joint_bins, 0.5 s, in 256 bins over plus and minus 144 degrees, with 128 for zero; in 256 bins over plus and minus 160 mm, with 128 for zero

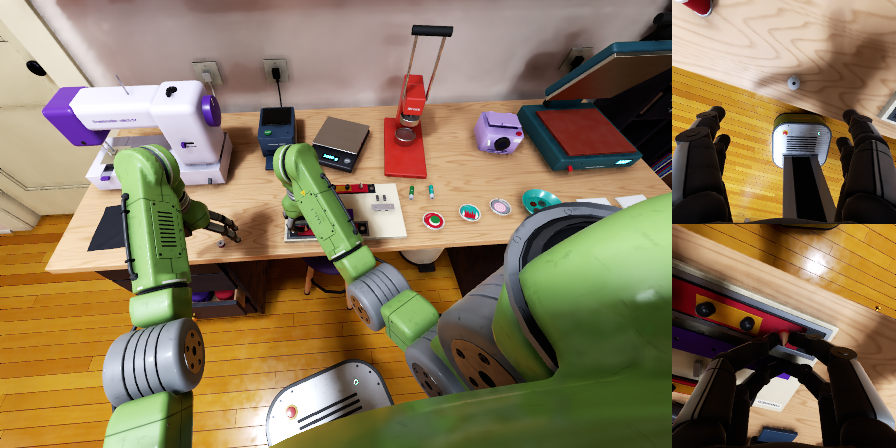R joints -12 1 44 70 125 141 43, 541 -104 37, 11 1 -99, -8 100 0, 7, tips 18 -11 146, 18 12 146, -18 4 144, -18 -6 144. L joints -6 -5 79 37 122 145 -141, 535 146 94, 0 0 -100, 0 -100 0, 126, tips 18 74 147, 18 -74 147, -18 -74 147, -18 74 147. Torso joints 622. Camera 99 -26 696, 51 -21 -84, -37 -93 0

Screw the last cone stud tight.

127 132 122 131 117 137 170 0 128 128 128 128 128 128 128 128 128 128 128 128 128 128 128 128 128 128 128 255 128 128 128 128 128 128 128 128 128 128 128 128 128
